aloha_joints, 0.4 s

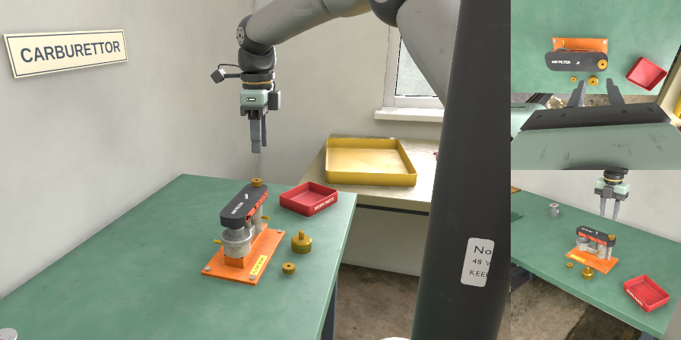R joints -52 36 -2 69 1 75 134, 427 474 239, -1 0 -100, 99 11 -1, 39. Torso joints 487. Camera -312 202 482, 87 33 -36, 35 -94 -3
[-0.901, 0.634, -0.028, 1.205, 0.023, 1.308, 2.337, 0.35, 0.487]

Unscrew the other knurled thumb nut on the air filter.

[-0.947, 0.744, -0.120, 1.195, 0.094, 1.208, 2.925, 0.35, 0.487]
